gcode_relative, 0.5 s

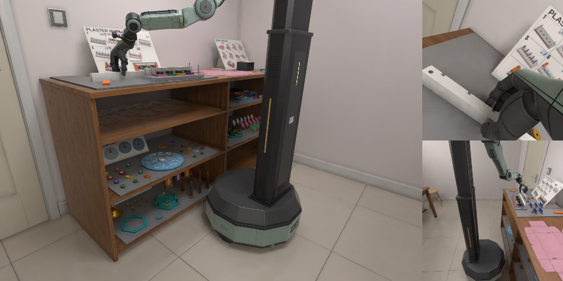R 558 512 929, 0 0 -100, 100 4 0, 32, tips 19 30 149, 31 81 150, 8 82 150, -13 48 80. Base. Camera -679 1173 1045, 62 -70 -35, -74 -67 2

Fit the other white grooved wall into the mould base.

G91 G1 X0.0 Y0.0 Z0.0 A0.0 B0.0 C0.0 S13.8
M100 (thumb) 0.1 9.6 -0.5
M100 (index) 0.0 -10.8 0.4
M100 (middle) 0.0 -10.6 -0.4
